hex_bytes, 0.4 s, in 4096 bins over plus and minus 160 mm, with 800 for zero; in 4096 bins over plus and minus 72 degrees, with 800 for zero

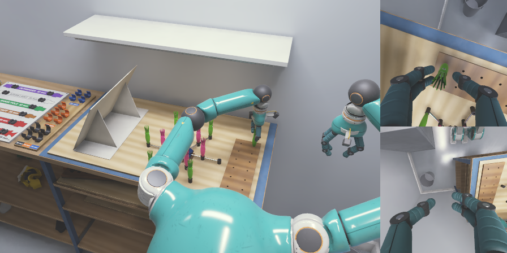R 460 648 725, 5 99 15, -92 -1 38, 31, tips 0 -25 145, 12 24 147, -12 23 147. L 295 875 1094, 4 99 13, -6 13 -99, 33, tips 0 26 146, 12 -25 147, -12 -25 147. Base. Camera 975, 0 60 80, 100 0 0

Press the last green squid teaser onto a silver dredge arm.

800800800800800800C128008008008008008008008008007FA8148D77D07FA800D9D8007B27FF80084C80080084A800800800800
